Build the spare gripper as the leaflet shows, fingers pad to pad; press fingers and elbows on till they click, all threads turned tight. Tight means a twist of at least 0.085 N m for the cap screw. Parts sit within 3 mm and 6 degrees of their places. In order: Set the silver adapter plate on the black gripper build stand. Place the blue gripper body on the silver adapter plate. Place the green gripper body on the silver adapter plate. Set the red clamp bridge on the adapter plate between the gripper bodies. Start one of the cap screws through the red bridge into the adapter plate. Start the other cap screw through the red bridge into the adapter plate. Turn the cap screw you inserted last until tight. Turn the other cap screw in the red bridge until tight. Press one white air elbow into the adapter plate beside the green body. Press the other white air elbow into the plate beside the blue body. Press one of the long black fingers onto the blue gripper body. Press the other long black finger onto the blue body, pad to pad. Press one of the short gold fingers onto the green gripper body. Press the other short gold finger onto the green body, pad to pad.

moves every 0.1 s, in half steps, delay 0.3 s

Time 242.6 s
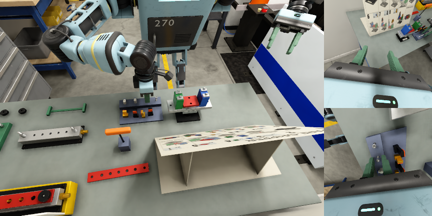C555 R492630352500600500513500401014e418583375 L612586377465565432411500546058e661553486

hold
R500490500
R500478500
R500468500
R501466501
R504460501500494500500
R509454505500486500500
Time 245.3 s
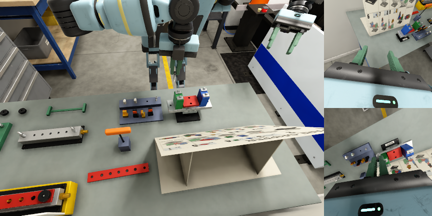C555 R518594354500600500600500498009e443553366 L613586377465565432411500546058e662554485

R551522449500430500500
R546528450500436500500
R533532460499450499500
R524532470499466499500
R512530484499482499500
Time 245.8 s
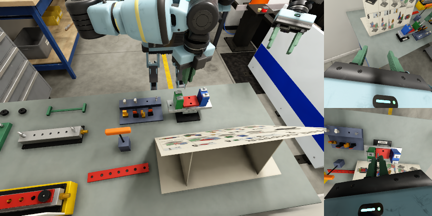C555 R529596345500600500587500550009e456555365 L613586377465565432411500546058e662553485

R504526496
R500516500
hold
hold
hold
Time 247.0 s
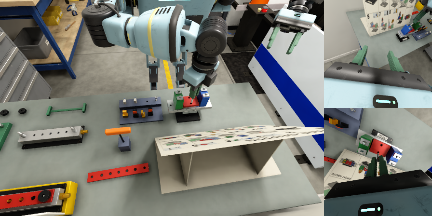C555 R535606338500600500570500571009e463560364 L613586377465565432411500546058e662553485

R500510500
R500512500
R500512500
R500512500
R500512500
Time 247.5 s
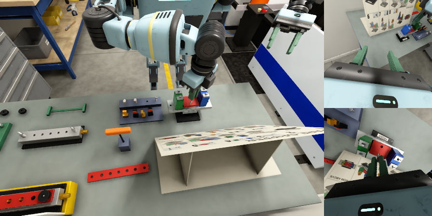C555 R535609339499600500570501571009e463562364 L613586377465565432411500546058e662553485

R500512500
R499512501
R499512501
R500510500
R500510500
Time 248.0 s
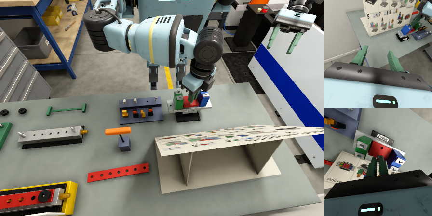C555 R535612339499600500570501571009e462563364 L613586377465565432411500546058e662553485

R500512500
R500512500
R500512500
R500510500
R499512501
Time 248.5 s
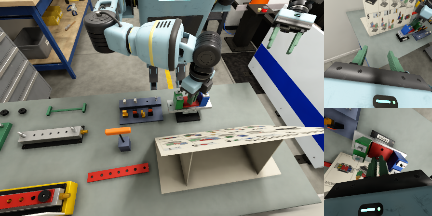C555 R535615339499600500570501571009e462565364 L613586377465565432411500546058e662553485

R499514501501500501500
R500500500500500500500
hold
hold
hold
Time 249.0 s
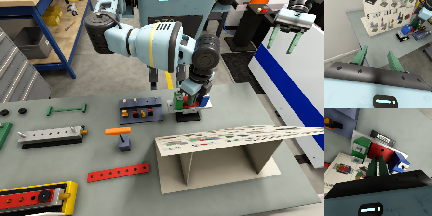C555 R535617339500600499570501571009e462566364 L613586377465564432411500546058e662553485

hold
R500500500500516500500
R500500500500536500500
R500500500499570499500
R500500500499602499500
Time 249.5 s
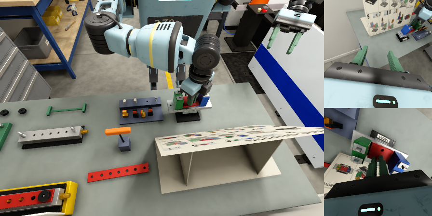C555 R535617339500600499571501570009e462566364 L613586377465565432411500546058e662554485

R500500500499616499500
R499500499499618499500
R499500499499618499500
R499500499499620499500
R497500500497620500500
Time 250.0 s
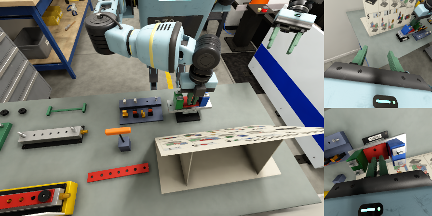C555 R535617339500600500600500497009e462566364 L613586377465564432411500546058e662554485

R497500500497620500500
R497500500497620500500
R497500500499618499500
R497500500499618499500e497494500
R496500502497620500500
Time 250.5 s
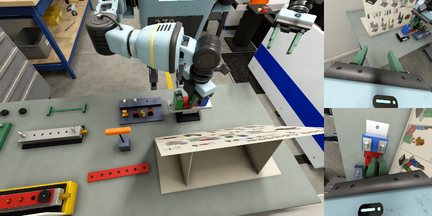C555 R535617339500600500542500409009e462567364 L613586377465565432411500546058e662553485

R496500502497620500500
R496500502497618500500
R497500503500618500500
R497498503500620500500
R497498503500620500500
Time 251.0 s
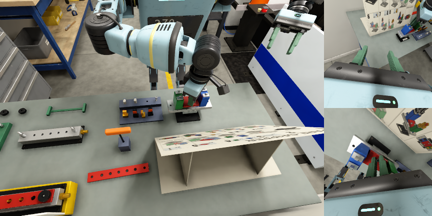C555 R535617338500600499437500422009e462566364 L613586377464565432411500546058e662553485

R497498503499618499500
R497498503499618499500
R499498504499620499500
R499498504500620500500
R499498504500618500500e500494500
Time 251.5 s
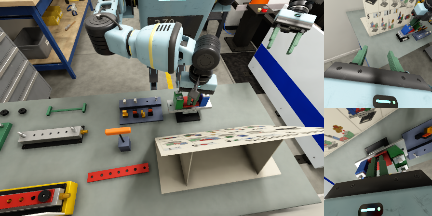C555 R535617338500600499402500521009e462567364 L613586377464565432411500546058e662553485

R500498503499618499500
R500498503499612499510
R500498503499570499508
R500498503500526500500
R500500500500504500500
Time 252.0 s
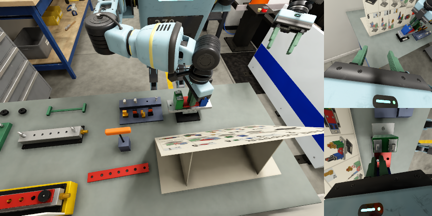C555 R535617338499600499475501597009e462566364 L613586377465565432411500546058e662554485

hold
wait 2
R500502500
R500504500
R500506500
R500508500
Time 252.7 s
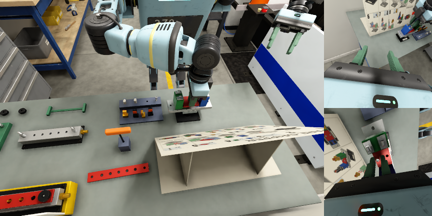C555 R535617339500600499496501600017e462566364 L613586377465565432411500546058e662553485

R500508500
R500500500
hold
hold
hold
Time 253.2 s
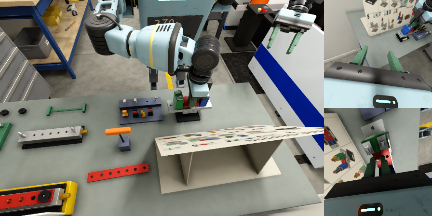C555 R535618339500600499496501600017e462567364 L613586377465564432411500546058e662553485

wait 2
R500478500
R500454500
R500440500
R496438502500496500507
R489440503500488500500
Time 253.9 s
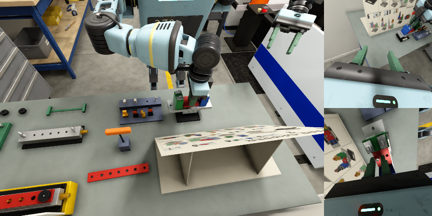C555 R535614339500600499496501600017e462566364 L613586377465565432411500546058e662554485

R482448508500482500500
R482468508500482500500
R481482507501482501500
R476492511501478501500
R469492513501470499500
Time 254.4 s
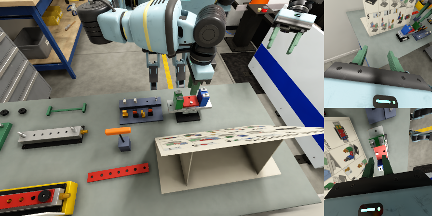C555 R532599340500600499486501599024e460558365 L613586377465564432411500546058e662553485

R460498518501460499500
R454502521500456500500
R460506518501462501500
R469506513501470501500
R476508511501476501500
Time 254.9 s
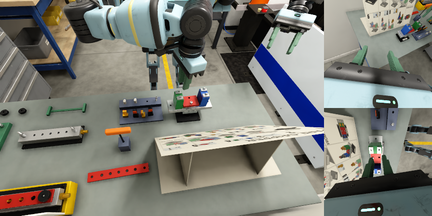C555 R524597344500600499459501591024e452557365 L613586377464564432411500546058e662553485

R478508510500478500500
R468512514500468500500
R458516519501458499500
R456522519503458500500
R461524516501464501500
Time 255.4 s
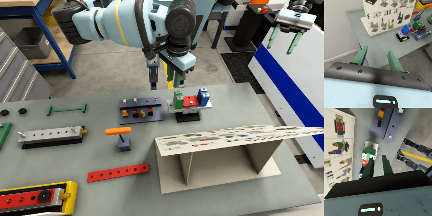C555 R516599347500600499436501577024e443559366 L613586377464564432411500546058e662553485

R472520513500472500500
R481518509500480500500
R481524509500480500500
R478536510501478501500
R481550507501482501500
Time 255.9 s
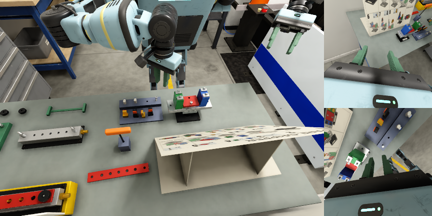C555 R506605351500600500414501551024e432564368 L613586377464564432411500546058e662553485

R487556505500488500500
R494548503
R499530501
R500516500
hold
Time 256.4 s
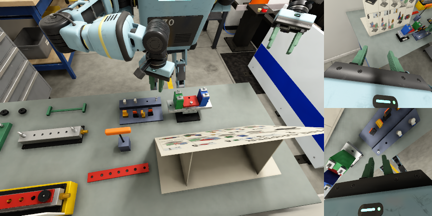C555 R502616353500600500407500538024e427570370 L613586377465565432411500546058e662553485

R500500500
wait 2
R499516501
R499532501
R499542501
R500538500
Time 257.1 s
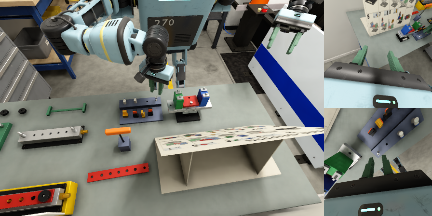C555 R502619353500600500407500538024e426572370 L613586377465565432411500546058e662553485

R499532501
R500522500
R500510500
hold
hold
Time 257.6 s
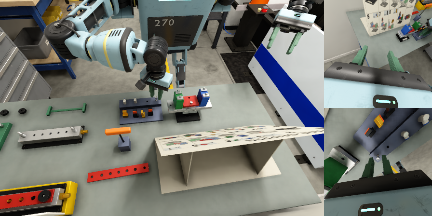C555 R501629354500600500407500538024e426577371 L613586377465565432411500546058e662554485

R500500500500500500476
hold
hold
hold
hold
hold
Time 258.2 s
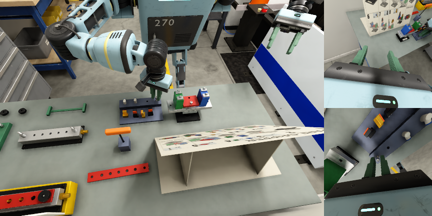C555 R501630354500600500407500538009e426577371 L613586377465565432411500546058e662553485

R500490500
R500478500
R501468499e503476497
R500464500
R501464501500494500500
R503468506500484500500
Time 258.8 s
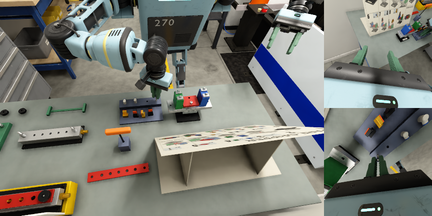C555 R501627354500600500407500538009e426576371 L613586377465565432411500546058e662553485

R509476511500462500500
R514484518501438501500
R520486523501414501500
R523484526501398499500
R525482523501390499500
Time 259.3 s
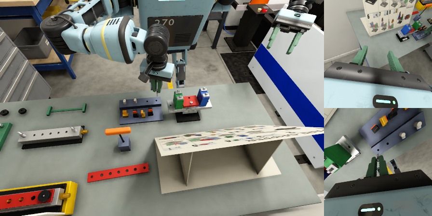C555 R503619355500600500402500518009e426571370 L613586377465565432411500546058e662553485

R528482517500388500500
R527482509500386500500
R527484506503388500500e526486492
R526484502503396500500
R523486499500406500500
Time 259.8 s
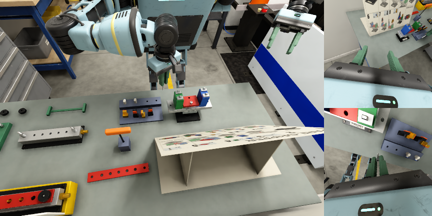C555 R509614361500600500430500429009e432570368 L613586377465565432411500546058e662553485

R520488496500422500500
R515492498500438500500
R511494499501456499500
R507496498500468500500
R508496497500464500500
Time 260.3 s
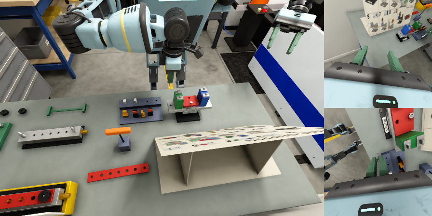C555 R515611361499600500508500400009e439567366 L613586377465565432411500546058e662554485

R513492495500452500500
R519488493500432500500
R524486492500412500500
R528484487500396500500
R529484483501390499500
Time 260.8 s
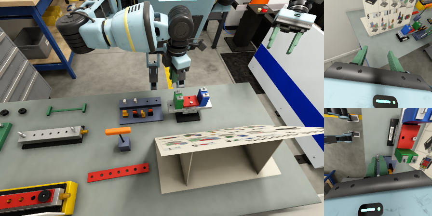C555 R518609360500600500548500412009e442567365 L613586377465565432411500546058e662554485

R530484479501390501500
R530484476500390500500
R531484472500394500500
R528486466500398500500
R527486465500408500500e528468501
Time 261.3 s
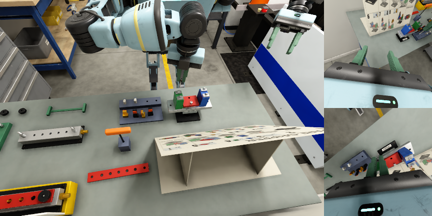C555 R526605356499600500599501490009e450565364 L613586377465565432411500546058e662554485

R524488468500422500500e524462503
R517496475500440500500
R512508484500456500500
R507518490500474500500
R503524497500490500500
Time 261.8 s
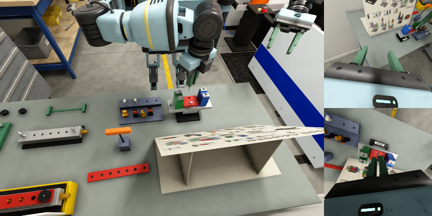C555 R533601347500600500574500567009e458560364 L613586377465564432411500546058e662554485

R500520500
R500508500500500500500
hold
hold
hold
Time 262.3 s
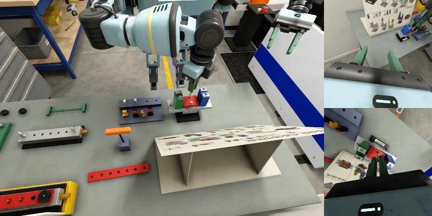C555 R534605346500600500562500578009e460562364 L613586377465565432411500546058e662554485

R500500500499500499500
R500504500494500492500
R497506500491500486500
R497506500491498486500
R499508499492500490500
R500510500496500496500
R501510501499500499500
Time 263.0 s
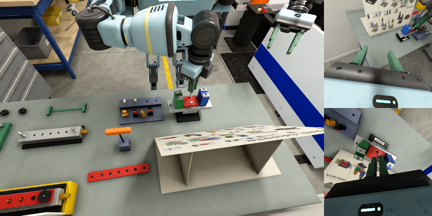C555 R534606346505600496562500578009e457563364 L613586377464564432411500546058e662554485

R500510500
R500512500
R500500500
hold
hold
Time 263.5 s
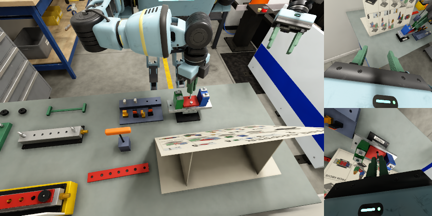C555 R534608346510599492562500578009e454564364 L613586377465564432411500546058e662554485

hold
hold
R500490500
R500482500
R500486500
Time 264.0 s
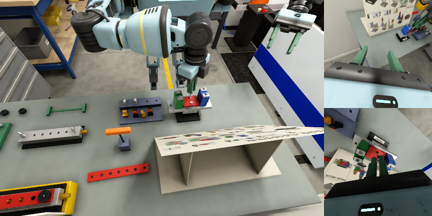C555 R534608346509599492562500578009e454564364 L613586377465565432411500546058e662554485

hold
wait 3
R500500500497500497500
R500502500494500492500
R500504500492500488500
R499506499491500489500
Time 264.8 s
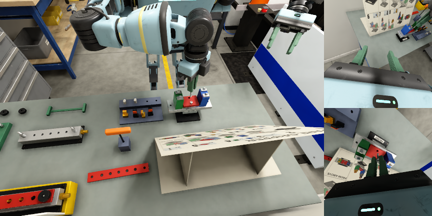C555 R534605346509599492562500578009e454563364 L613586377465565432411500546058e662554485

R500508500494500492500
R500510500
R500512500499500499500
R500512500
R500510500
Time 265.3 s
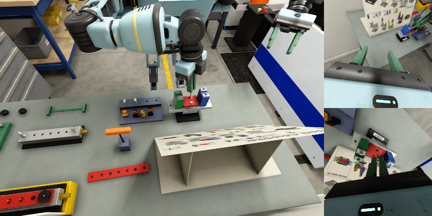C555 R534607345518597486562500578009e449565364 L612586377465565432411500546058e662554485

R500500500
hold
hold
hold
hold
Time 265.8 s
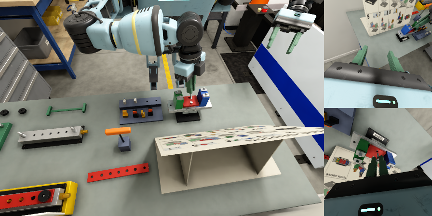C555 R534608346518597485562500578009e448566364 L613586377465565432411500546058e662554485

R501494499503500506500
R501488499508500510500
R500488500514500518500
R499494499518500522500
R500496500517500520500
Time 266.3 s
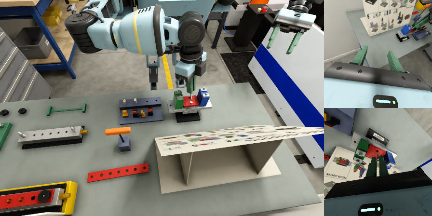C555 R534607345516598487562501578009e449565364 L612586377465565432411500546058e662554485

R500498500511500515500
R500498500
hold
hold
hold
